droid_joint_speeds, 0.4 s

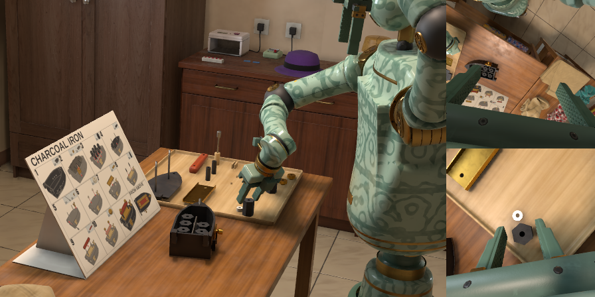R joints 68 28 -95 117 93 -138 17, 397 -156 836, 29 -38 -88, -82 -57 -3, 42. L joints -5 131 74 110 -88 146 -172, 243 228 1352, 5 -1 -100, -1 100 -1, 110. Torso joints 324. Base. Camera 499 1714 1635, -1 -94 -33, -100 -1 6

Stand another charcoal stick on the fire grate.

[0.00, -0.01, 0.00, -0.01, 0.00, 0.00, -0.01, 0.80, 0.00, 0.00, 0.00, 0.00, 0.00, 0.00, 0.00, 0.00, 0.000, 0.000, 0.000, 0.000]
